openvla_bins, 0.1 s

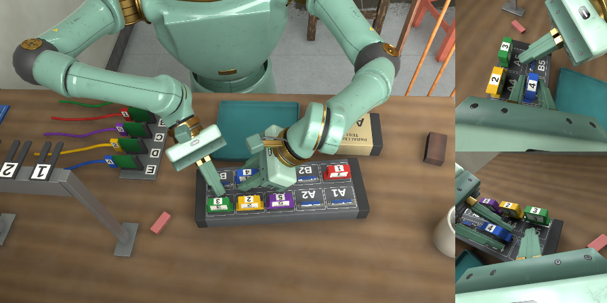R -18 77 751, 47 88 9, -85 48 -20, 0. L 35 54 753, -57 44 69, -1 -84 54, 25. Camera 724, -11 -54 -83

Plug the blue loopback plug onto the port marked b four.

128 128 128 128 128 128 1 128 127 127 127 124 128 59
